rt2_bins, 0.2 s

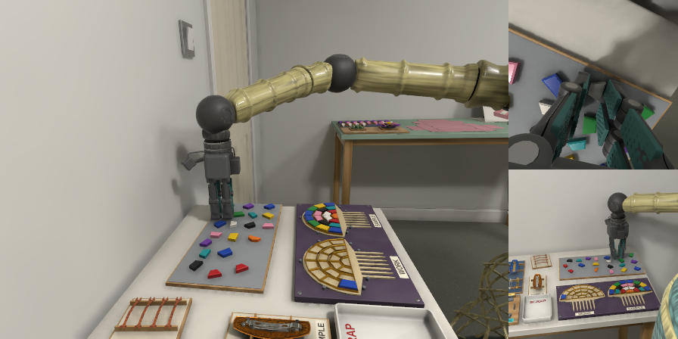R 884 70 30, 1 0 -100, 11 -99 0, 21. Camera 689 743 338, 16 -94 -29, -99 -15 -4

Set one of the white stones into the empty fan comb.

0 128 128 128 128 128 128 230
